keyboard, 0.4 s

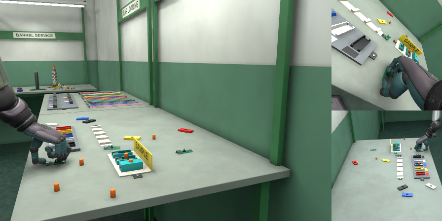R -335 303 759, 0 100 0, 92 0 38, 16, tips 17 24 107, 17 65 108, 6 43 74, -10 40 66, -21 39 59. Base. Camera 302, 0 19 98, 100 1 0

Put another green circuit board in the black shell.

> a1 r28 w9 i2 j1 x15 thumb 0 3 -1 index 1 -3 -1 middle 0 0 -4 ring 0 0 -5 little 0 0 -4
